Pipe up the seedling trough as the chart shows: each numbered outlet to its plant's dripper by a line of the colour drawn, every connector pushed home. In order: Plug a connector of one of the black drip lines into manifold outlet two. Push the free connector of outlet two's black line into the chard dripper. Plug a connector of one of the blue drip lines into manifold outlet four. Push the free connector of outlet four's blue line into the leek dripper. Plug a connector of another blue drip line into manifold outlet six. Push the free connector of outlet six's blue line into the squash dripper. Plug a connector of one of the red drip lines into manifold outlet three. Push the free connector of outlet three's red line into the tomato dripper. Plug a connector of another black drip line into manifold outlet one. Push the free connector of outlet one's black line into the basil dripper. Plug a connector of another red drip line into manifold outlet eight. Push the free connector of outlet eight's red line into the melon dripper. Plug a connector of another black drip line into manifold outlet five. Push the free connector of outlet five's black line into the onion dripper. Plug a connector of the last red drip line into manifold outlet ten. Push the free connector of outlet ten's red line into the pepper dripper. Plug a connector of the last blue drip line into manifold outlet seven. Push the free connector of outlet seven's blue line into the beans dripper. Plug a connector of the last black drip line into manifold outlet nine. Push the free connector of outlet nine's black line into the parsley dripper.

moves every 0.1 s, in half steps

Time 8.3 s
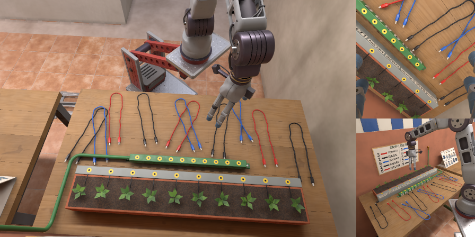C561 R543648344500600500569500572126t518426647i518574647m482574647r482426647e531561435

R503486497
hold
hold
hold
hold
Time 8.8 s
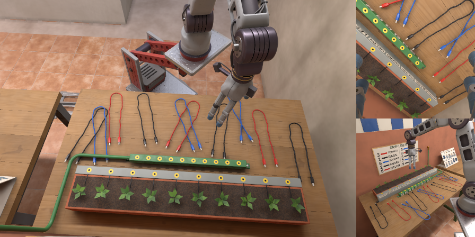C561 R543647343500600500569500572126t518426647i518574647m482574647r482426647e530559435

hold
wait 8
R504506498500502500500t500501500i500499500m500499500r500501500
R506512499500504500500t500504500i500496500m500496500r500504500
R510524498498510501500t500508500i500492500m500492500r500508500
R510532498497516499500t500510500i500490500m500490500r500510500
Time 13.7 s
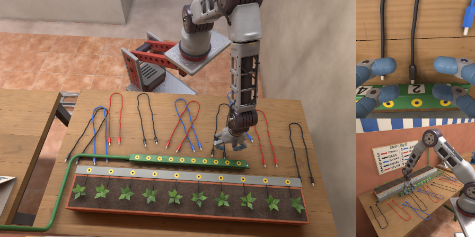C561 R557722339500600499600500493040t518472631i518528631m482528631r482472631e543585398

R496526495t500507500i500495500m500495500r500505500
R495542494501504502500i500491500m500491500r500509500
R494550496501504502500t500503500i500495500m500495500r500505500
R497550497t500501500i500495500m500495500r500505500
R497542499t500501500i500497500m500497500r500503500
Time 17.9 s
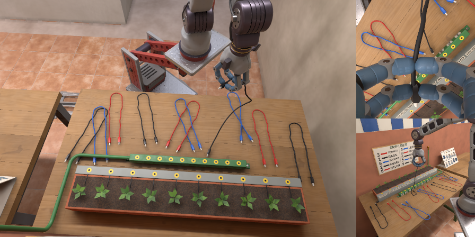C561 R544641366500600499556499417000t519493629i518507629m482510631r482489631e527553458

R467362557500566500500
R469378556502566499500
R472406555502562499500
R483450541503550501500
R495494522503532501500
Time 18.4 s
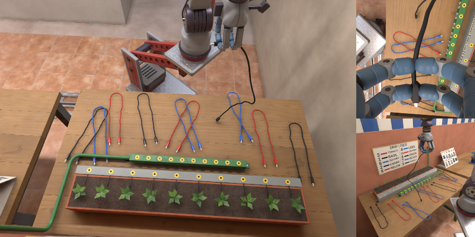C561 R537614380499600498506499400000t519493629i518507629m482510631r482489631e524551475

R507552501502518499500
R521608488500512500500
R531646472500510500500
R535656462500508500500
R537654450500508500500
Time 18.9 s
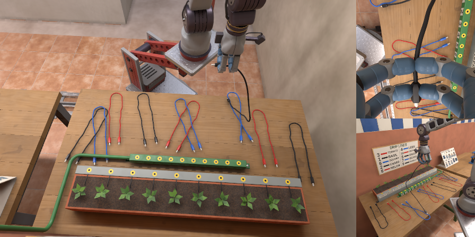C561 R542641376499600500494500400000t519493629i518507629m482510631r482489631e526552466

R539650440499512498500
R536640431493526494500m500469475
R533624423482542489500
R529600419467558480500
R522578419454568472500
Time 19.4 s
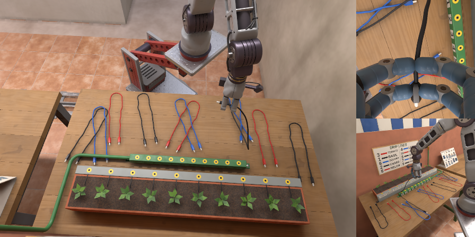C561 R551675358504599489466491406000t519493629i518507629m482510631r482489631e532557441

R515558423447574465500
R510548425442576460500i500472477
R506538431440570461500
R506532442446558463500
R506528451449550466500t500517487
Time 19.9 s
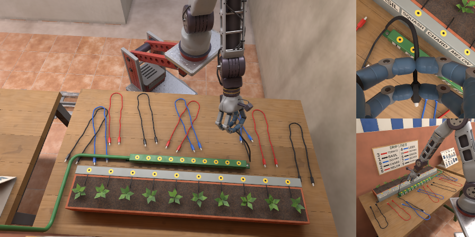C561 R554687340511580441415477452000t519493629i518507630m482510631r482489631e534560432

R510530449447546465500r500532475
R509534448442544465500
R508540446438538467500i500472476
R508544450436532470500
R507550453433528474500
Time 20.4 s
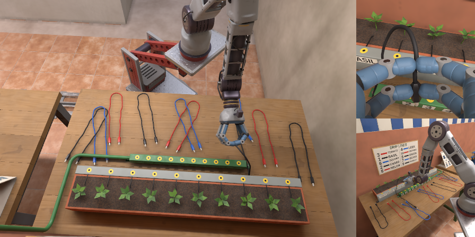C561 R556695326503540409401491493000t519493629i518507631m482511631r482489631e546577407

R506558464436520481500
R505568472440514488500
R501564482454510495500
R502556490
R498530496490502502500
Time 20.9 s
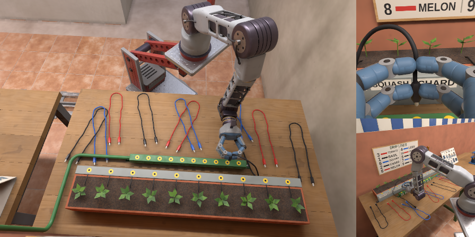C561 R556708320494500400400501506000t519494629i518508631m482511631r482489631e560613384

R499514498
hold
hold
R501508502502500499500
R502516505
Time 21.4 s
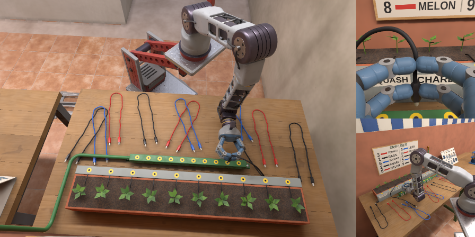C561 R556711320493499400400501507000t519494629i518507631m482511631r482489631e560616383

R503520507504500498500
R502520508
R502516504
R501512497
R500506496
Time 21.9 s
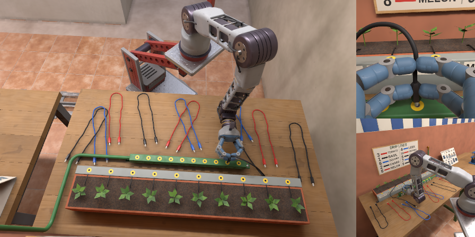C561 R557715321493501400400501507000t519493629i518507631m482511632r482489631e562619382

R500508496
R499510498
R500512500
R501516502i500472475m500468474
R501520502
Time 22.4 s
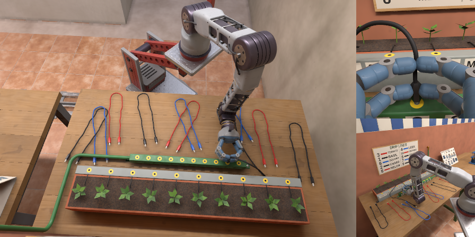C561 R556717321493500400400501507000t519494629i518508632m482511632r482489631e562622381

R501522502
R501524502
R501522502
hold
R501510502
